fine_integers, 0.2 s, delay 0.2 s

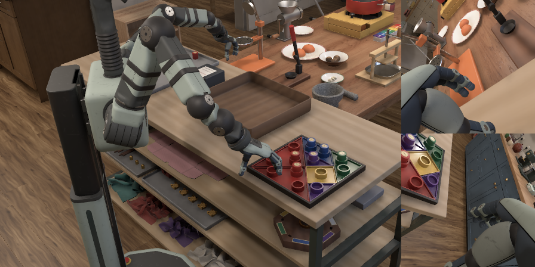R 433 -358 203, 0 0 -100, 100 0 0, 81, tips 13 -10 103, 18 89 104, 3 90 105, -11 90 102. L 515 669 99, 1 -1 -100, -66 -75 0, 49, tips 13 -8 105, 20 -70 105, 5 -70 105, -8 -34 55. Base. Camera 223 -1464 1039, 5 85 -53, 99 -11 -9
43333,-35807,20303,-22191,-22179,22,8060,1257,-1038,10328,1774,8901,10426,332,8964,10527,-1053,8993,10217,51514,66934,9853,29341,-11119,122,4916,1290,-827,10485,2018,-6978,10518,522,-7027,10513,-817,-3368,5513,0,0,0

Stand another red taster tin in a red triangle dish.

43302,-35739,20346,-22193,-22177,4,8060,1251,-1032,10330,1776,8896,10428,329,8961,10529,-1056,8988,10219,51467,67065,9800,29336,-11114,133,4966,1249,-894,10484,2014,-6950,10514,516,-6998,10510,-817,-3376,5473,-6622,10238,1
